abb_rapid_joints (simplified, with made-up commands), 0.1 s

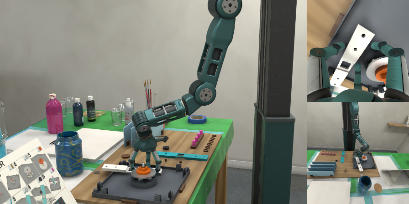R joints -15 9 68 -37 -92 -66, 393 14 46, 0 0 -100, 9 100 0, 77, tips 0 -47 152, 41 24 152, -40 23 153. Torso joints 832. Base. Camera 255 1608 753, 6 -97 -25, -100 -6 -3
MoveAbsJ [-14.9,8.5,67.5,-37.2,-91.8,-65.6], v10, fine, tool0;
g_MoveTo 76.9;
Set_thumb [0.0,-46.6,152.5];
Set_index [40.8,23.5,152.4];
Set_middle [-40.4,23.3,153.0];
Set_torso [831.8];
Set_base [0.0,0.0,0.0];

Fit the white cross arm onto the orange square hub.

MoveAbsJ [-14.7,8.7,67.2,-37.3,-91.6,-65.6], v20, fine, tool0;
g_MoveTo 76.8;
Set_thumb [0.0,-46.8,152.4];
Set_index [40.2,23.8,152.4];
Set_middle [-40.8,23.5,153.0];
Set_base [-0.1,0.0,0.0];
